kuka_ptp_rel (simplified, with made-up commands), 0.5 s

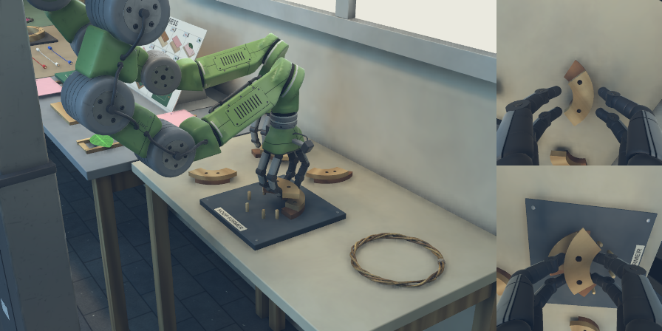R joints 0 -26 59 78 58 -146 -125, 428 -200 75, 0 0 -100, -100 -5 0, 35, tips 18 -25 146, 18 26 146, -18 25 146, -18 -26 146. L joints -13 31 15 53 136 124 -14, 608 72 52, 0 0 -100, 96 27 0, 55, tips 18 36 147, 18 -35 147, -18 -35 147, -18 35 147. Torso joints 695. Base. Camera -390 -1194 721, 53 73 -42, 81 -59 -2

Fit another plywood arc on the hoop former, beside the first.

R: PTP_REL {A1 -9.21, A2 9.74, A3 -9.74, A4 1.31, A5 2.42, A6 -3.27, A7 -26.94}
R: GRIP(20.3)
L: PTP_REL {A1 -0.02, A2 -0.68, A3 1.64, A4 -1.12, A5 0.15, A6 -0.27, A7 0.18}
L: GRIP(55.4)
